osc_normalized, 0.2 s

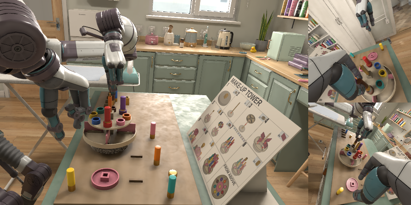R 621 -307 1062, 0 0 -100, 22 97 0, 20, tips 21 30 154, 23 86 155, 9 55 93. L 595 18 1044, 1 -1 -100, -62 79 -1, 6, tips 21 -38 153, 24 -73 155, 9 -56 79. Camera 907 -739 1343, -19 90 -39, 97 23 7

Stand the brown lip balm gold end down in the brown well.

[0.000, -0.001, 0.000, 0.000, 0.000, 0.000, 0.67, 0.000, 0.000, 0.000, 0.000, 0.000, 0.000, 0.000, 0.000, 0.000, 0.005, 0.000, -0.017, -0.004, 0.001, 0.000, 1.00, 0.000, 0.000, 0.000, 0.000, 0.000, 0.000, 0.000, 0.000, 0.000]
